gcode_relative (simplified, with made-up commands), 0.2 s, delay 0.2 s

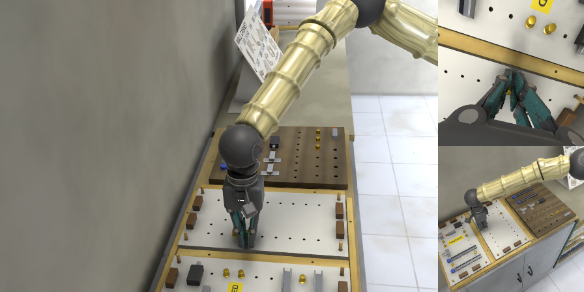R 805 32 52, 0 0 -100, 99 -14 0, 10. Base. Camera 770 837 777, 8 -85 -52, -100 -4 -9

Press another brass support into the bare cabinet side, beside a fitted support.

G91 G1 X0.0 Y-0.1 Z0.5 A0.2 B0.0 C0.0 S24.8
